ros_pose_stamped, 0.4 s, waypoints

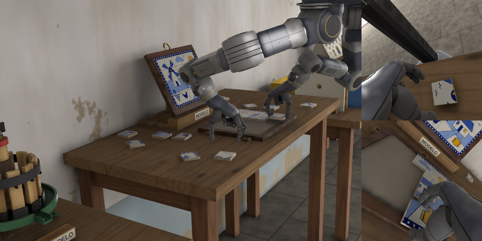R 322 -63 44, 1 0 -100, 100 1 1, 49, tips 15 12 124, 24 77 125, 7 77 125, -10 43 56, -22 42 51. L 340 319 62, 6 2 -100, 88 47 7, 68, tips 15 -5 125, 24 -88 125, 6 -88 126, -10 -40 66, -22 -39 60. Base. Camera -366 1534 522, 56 -78 -27, -82 -57 -5
right_pose: {position: {x: 0.3220, y: -0.0627, z: 0.0436}, orientation: {x: 0.705, y: 0.709, z: 0.002, w: 0.003}}
right_gripper: {position: 0.0494}
right_thumb: {thumb_x: 0.0148, thumb_y: 0.0123, thumb_z: 0.1243}
right_index: {index_x: 0.0240, index_y: 0.0766, index_z: 0.1255}
right_middle: {middle_x: 0.0068, middle_y: 0.0768, middle_z: 0.1252}
right_ring: {ring_x: -0.0104, ring_y: 0.0426, ring_z: 0.0560}
right_little: {little_x: -0.0219, little_y: 0.0417, little_z: 0.0509}
left_pose: {position: {x: 0.3399, y: 0.3194, z: 0.0622}, orientation: {x: 0.513, y: 0.858, z: 0.026, w: 0.022}}
left_gripper: {position: 0.0679}
left_thumb: {thumb_x: 0.0150, thumb_y: -0.0049, thumb_z: 0.1246}
left_index: {index_x: 0.0235, index_y: -0.0879, index_z: 0.1254}
left_middle: {middle_x: 0.0059, middle_y: -0.0878, middle_z: 0.1257}
left_ring: {ring_x: -0.0100, ring_y: -0.0404, ring_z: 0.0662}
left_little: {little_x: -0.0217, little_y: -0.0386, little_z: 0.0598}
base: {forward: 0.0000, left: 0.0000, turn_left: 0.000}

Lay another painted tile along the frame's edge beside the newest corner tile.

right_pose: {position: {x: 0.3220, y: -0.0629, z: 0.0437}, orientation: {x: 0.705, y: 0.709, z: 0.002, w: 0.003}}
right_gripper: {position: 0.0345}
right_thumb: {thumb_x: 0.0178, thumb_y: 0.0373, thumb_z: 0.1203}
right_index: {index_x: 0.0227, index_y: 0.0639, index_z: 0.1234}
right_middle: {middle_x: 0.0061, middle_y: 0.0651, middle_z: 0.1222}
right_ring: {ring_x: -0.0106, ring_y: 0.0429, ring_z: 0.0558}
right_little: {little_x: -0.0214, little_y: 0.0416, little_z: 0.0511}
left_pose: {position: {x: 0.3290, y: 0.3443, z: 0.0464}, orientation: {x: 0.644, y: 0.765, z: 0.001, w: 0.001}}
left_gripper: {position: 0.0678}
left_thumb: {thumb_x: 0.0149, thumb_y: -0.0051, thumb_z: 0.1246}
left_index: {index_x: 0.0236, index_y: -0.0875, index_z: 0.1261}
left_middle: {middle_x: 0.0057, middle_y: -0.0882, middle_z: 0.1259}
left_ring: {ring_x: -0.0101, ring_y: -0.0406, ring_z: 0.0662}
left_little: {little_x: -0.0211, little_y: -0.0393, little_z: 0.0590}
